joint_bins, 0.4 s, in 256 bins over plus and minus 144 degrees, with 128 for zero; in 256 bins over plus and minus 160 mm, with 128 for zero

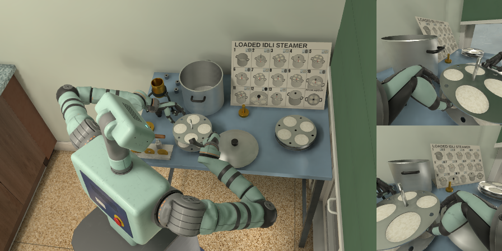R joints 51 36 -65 120 30 -71 134, 439 48 80, 7 71 -71, 100 -8 2, 27, tips 12 12 104, 12 66 105, 5 37 61. L joints 31 80 -47 119 72 -19 66, 450 212 80, -2 -70 -71, -100 4 -2, 29, tips 12 -11 105, 13 -68 106, 6 -37 62. Torso joints 248. Base. Camera -214 -675 1412, 39 49 -78, 68 -73 -12

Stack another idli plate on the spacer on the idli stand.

126 127 127 125 124 132 127 85 128 128 128 128 128 128 128 128 128 127 125 127 125 126 130 126 88 128 128 128 128 128 128 128 128 128 128 128 128 128
